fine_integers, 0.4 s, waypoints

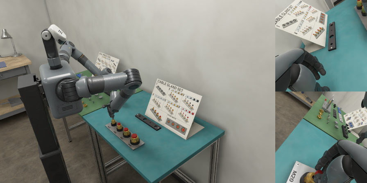R 338 93 92, -1 0 -100, 1 100 0, 6, tips 17 35 123, 24 57 125, 6 57 125, -14 42 56. L 482 299 114, 0 0 -100, -64 77 0, 25, tips 17 -26 124, 25 -68 125, 6 -68 124, -13 -40 66. Base. Camera -4 -1247 959, 34 82 -45, 90 -43 -9
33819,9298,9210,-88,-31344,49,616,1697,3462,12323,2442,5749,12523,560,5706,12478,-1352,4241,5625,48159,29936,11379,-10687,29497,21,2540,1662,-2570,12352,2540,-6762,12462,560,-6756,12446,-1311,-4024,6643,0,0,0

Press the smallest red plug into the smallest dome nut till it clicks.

33757,9233,7673,-88,-31347,37,0,1886,4892,11817,2342,4850,12177,560,4967,12128,-1331,4163,5679,48159,29944,11377,-10687,29497,18,2606,1615,-2523,12354,2585,-6784,12465,560,-6769,12445,-1334,-4024,6539,6,0,-7
